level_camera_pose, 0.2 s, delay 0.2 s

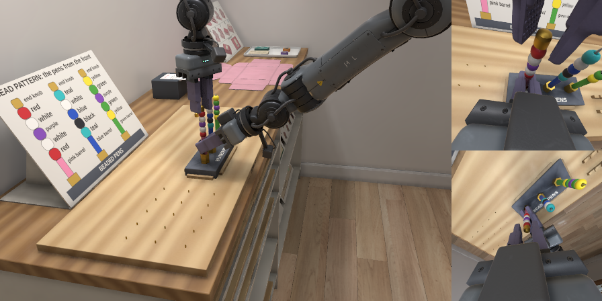R -69 315 925, 0 100 0, 72 0 69, 24. L -68 416 925, -79 53 30, 36 0 93, 10. Base. Camera 502, -2 42 91, 100 4 0
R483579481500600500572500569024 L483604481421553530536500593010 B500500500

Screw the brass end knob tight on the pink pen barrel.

R483579481500600500570501572009 L483604481421553530536500593000
